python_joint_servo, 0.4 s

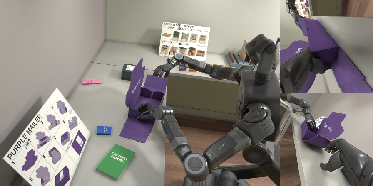R joints 52 52 -29 78 119 -64 -65, 583 -276 847, 23 48 -85, 38 76 53, 48, tips 15 14 125, 21 78 126, 4 78 126, -12 78 121, -28 81 110. L joints 63 41 -58 105 52 -45 -51, 605 102 809, 77 4 -63, -1 100 6, 0, tips 15 -38 124, 21 -51 125, 3 -50 125, -13 -49 121, -28 -48 109. Torso joints 177. Base. Camera 367 1104 1658, 20 -81 -56, -95 -30 9
right.servo_j([0.916, 0.912, -0.514, 1.358, 2.075, -1.122, -1.128])
right.gripper.move(0.048)
right.move_thumb(0.015, 0.014, 0.125)
right.move_index(0.021, 0.078, 0.126)
right.move_middle(0.004, 0.078, 0.126)
right.move_ring(-0.012, 0.078, 0.121)
right.move_little(-0.028, 0.081, 0.110)
left.servo_j([1.091, 0.721, -1.014, 1.834, 0.900, -0.791, -0.894])
left.gripper.move(0.000)
left.move_thumb(0.015, -0.038, 0.124)
left.move_index(0.021, -0.051, 0.125)
left.move_middle(0.003, -0.050, 0.125)
left.move_ring(-0.013, -0.049, 0.121)
left.move_little(-0.028, -0.048, 0.109)
torso.move(0.177)
base.move(0.000, 0.000, 0.000)

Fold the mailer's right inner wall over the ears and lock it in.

right.servo_j([0.948, 0.784, -0.551, 1.259, 2.075, -1.203, -1.241])
right.gripper.move(0.037)
right.move_thumb(0.015, 0.020, 0.124)
right.move_index(0.021, 0.073, 0.125)
right.move_middle(0.004, 0.074, 0.125)
right.move_little(-0.028, 0.078, 0.110)
left.servo_j([1.088, 0.720, -1.016, 1.827, 0.903, -0.794, -0.891])
left.gripper.move(0.001)
left.move_thumb(0.023, -0.065, 0.111)
left.move_index(0.020, -0.041, 0.120)
left.move_middle(0.005, -0.043, 0.121)
left.move_ring(-0.012, -0.047, 0.120)
left.move_little(-0.028, -0.047, 0.108)
